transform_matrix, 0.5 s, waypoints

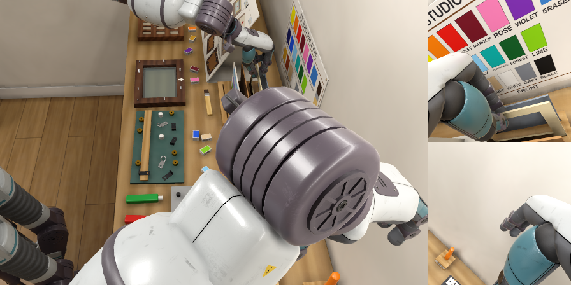R 518 -571 541, 0 0 -100, 100 0 0, 119, tips 21 -14 152, 30 130 154, 6 130 155. L 778 149 142, 11 -3 -99, -99 -1 -11, 0, tips 21 -50 152, 25 -66 155, 9 -54 84. Base. Camera 285 -734 988, 25 60 -76, 94 -34 4
right matrix: -0.001 1.000 -0.002 0.518 1.000 0.001 -0.001 -0.571 -0.001 -0.002 -1.000 0.541; gripper: 0.119; thumb: 0.021 -0.014 0.152; index: 0.030 0.130 0.154; middle: 0.006 0.130 0.155
left matrix: 0.006 -0.994 0.109 0.778 -0.999 -0.010 -0.035 0.149 0.035 -0.109 -0.993 0.142; gripper: 0.000; thumb: 0.021 -0.050 0.152; index: 0.025 -0.066 0.155; middle: 0.009 -0.054 0.084
base: 0.000 0.000 0.000

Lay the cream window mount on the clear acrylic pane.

right matrix: -0.001 1.000 -0.001 0.518 1.000 0.001 -0.001 -0.570 -0.001 -0.001 -1.000 0.541
left matrix: 0.007 -0.995 0.098 0.777 -0.999 -0.010 -0.034 0.150 0.034 -0.098 -0.995 0.233; thumb: 0.025 -0.080 0.139; index: 0.031 -0.036 0.140; middle: 0.009 -0.054 0.079
